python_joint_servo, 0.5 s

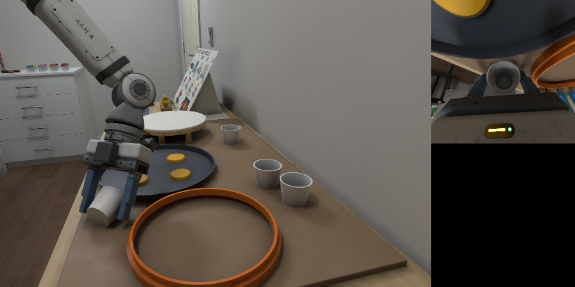R joints -5 42 102 -42 58 140, 566 -78 35, -15 -58 -80, 97 -26 0, 70. Torso joints 470. Camera 787 -482 316, -5 93 -36, 100 4 -3
arm.servo_j([-0.094, 0.730, 1.788, -0.725, 1.011, 2.442])
arm.gripper.move(0.070)
torso.move(0.470)

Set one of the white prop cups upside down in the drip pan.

arm.servo_j([0.003, 0.648, 1.846, -0.493, 0.805, 2.200])
